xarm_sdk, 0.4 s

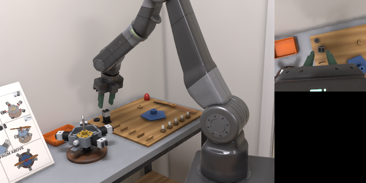R 548 -209 919, 29 -18 -94, -53 -85 0, 40. Base. Camera -26 988 1424, 32 -89 -33, -94 -32 -6
arm.set_servo_cartesian([547.9, -209.5, 919.3, -179.9, -20.0, -31.7])
arm.set_gripper_position(312)
base.move(0.0, 0.0, 0.0)

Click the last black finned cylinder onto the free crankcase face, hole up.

arm.set_servo_cartesian([546.8, -212.8, 915.4, -179.9, -20.0, -34.7])
